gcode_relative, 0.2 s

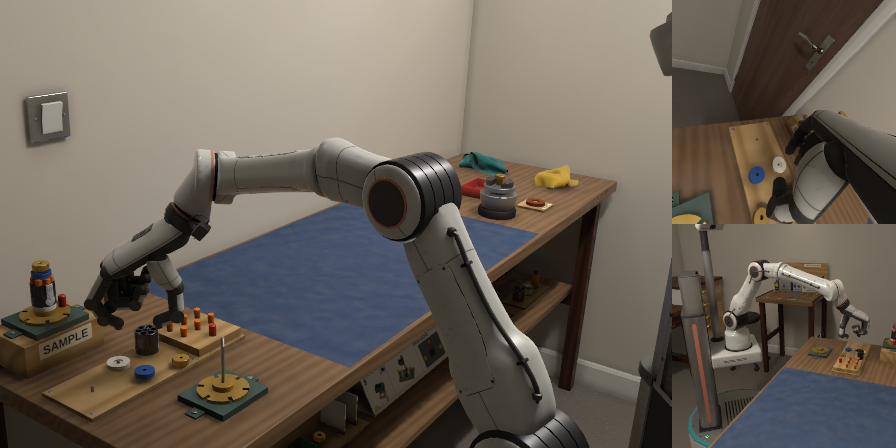R 593 -435 89, -2 2 -100, 100 1 -2, 27, tips 23 32 155, 23 101 156, 9 62 105, -14 57 94, -31 55 84. Base. Camera 380 789 703, -9 -94 -33, -100 8 3

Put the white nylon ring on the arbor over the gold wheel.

G91 G1 X24.0 Y-12.1 Z-30.5 A-0.3 B-0.6 C0.1 S27.6
